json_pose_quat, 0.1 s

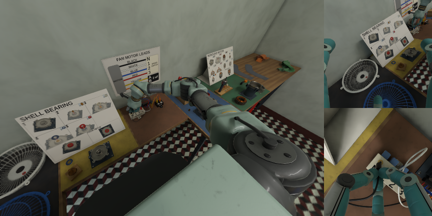R 640 -139 87, 32 23 -92, 21 -96 -17, 2, tips 0 -8 147, 8 5 147, -8 5 147. L 283 511 375, 80 -54 -25, -50 -84 21, 142, tips 0 82 147, 71 -41 147, -71 -41 147. Base. Head -33 48. Camera 91 -41 676, 57 -37 -74, -54 -84 0
{"right": {"position": [0.640, -0.139, 0.087], "rotation": [0.102, -0.976, -0.092, -0.172], "gripper": 0.002, "thumb": [0.000, -0.008, 0.147], "index": [0.008, 0.005, 0.147], "middle": [-0.008, 0.005, 0.147]}, "left": {"position": [0.283, 0.511, 0.375], "rotation": [0.241, 0.777, -0.150, 0.562], "gripper": 0.142, "thumb": [0.000, 0.082, 0.147], "index": [0.071, -0.041, 0.147], "middle": [-0.071, -0.041, 0.147]}, "base": [0.000, 0.000, 0.000], "head": [-0.572, 0.829]}

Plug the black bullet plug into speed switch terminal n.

{"right": {"position": [0.646, -0.136, 0.091], "rotation": [0.066, -0.987, -0.087, -0.117], "gripper": 0.000, "thumb": [0.000, -0.007, 0.146], "index": [0.007, 0.005, 0.147], "middle": [-0.005, 0.003, 0.145]}, "left": {"position": [0.283, 0.510, 0.375], "rotation": [0.240, 0.777, -0.150, 0.562]}, "head": [-0.570, 0.829]}
